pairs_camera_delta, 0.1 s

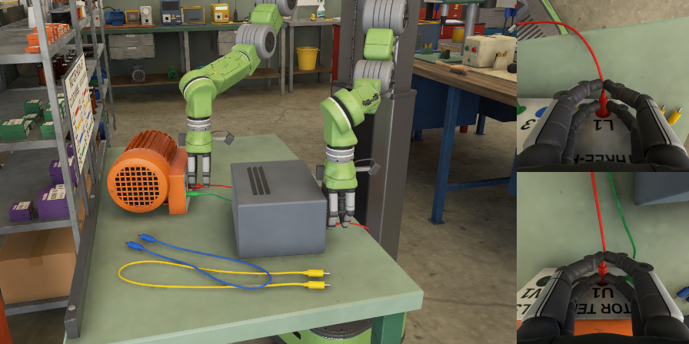R -156 27 1284, -2 93 36, 5 37 -93, 0, tips 18 -3 146, 18 7 146, -18 8 145, -18 -10 145. L 175 110 1079, 1 93 37, 9 37 -92, 0, tips 18 7 147, 18 -7 147, -18 -10 146, -18 12 146. Base. Camera 558, -1 -93 -37

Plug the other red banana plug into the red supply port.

R: position x=-3 y=+2 z=+1 rotation rx=-0.1 ry=-0.2 rz=+0.4 thumb thumb_x=+0 thumb_y=+11 thumb_z=-5 index index_x=+0 index_y=-16 index_z=-7 middle middle_x=+0 middle_y=-11 middle_z=-4 ring ring_x=+0 ring_y=+12 ring_z=-5 | L: position x=-4 y=-1 z=-1 rotation rx=-0.1 ry=+0.0 rz=+0.5 grip=+1 thumb thumb_x=+0 thumb_y=-30 thumb_z=-20 index index_x=+0 index_y=+42 index_z=-33 middle middle_x=+0 middle_y=+40 middle_z=-29 ring ring_x=+0 ring_y=-41 ring_z=-28 | base forward=+0 left=+0 turn_left=-0.1
